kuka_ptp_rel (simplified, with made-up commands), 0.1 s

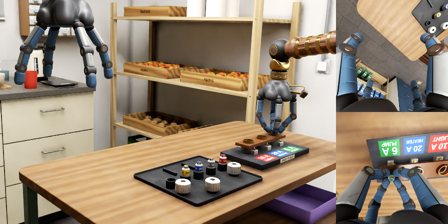R joints 55 33 -58 60 28 -80 -49, 659 -498 935, 0 0 -100, 74 68 0, 21, tips 0 -21 178, 19 -1 178, 0 19 179, -21 0 179. L joints 55 50 -80 94 50 -100 122, 684 305 1170, 0 0 -100, 0 -100 0, 195, tips 0 110 179, 110 0 179, 0 -110 179, -110 0 179. Torso joints 715. Base. Camera -168 723 1283, 74 -64 -21, -64 -76 3

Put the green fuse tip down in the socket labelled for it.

R: PTP_REL {A1 0.89, A2 -0.23, A3 -0.01, A4 2.41, A5 -0.34, A6 -1.96, A7 0.28}
R: GRIP(33.8)
R: SET_thumb({thumb_x 0.0, thumb_y -6.7, thumb_z 0.8})
R: SET_index({index_x 8.2, index_y 0.8, index_z -0.4})
R: SET_middle({middle_x 0.0, middle_y 7.4, middle_z 0.7})
R: SET_ring({ring_x -9.4, ring_y 0.0, ring_z -0.3})
L: PTP_REL {A1 0.05, A2 -0.02, A3 -0.02, A4 0.07, A5 -0.01, A6 -0.01, A7 0.01}
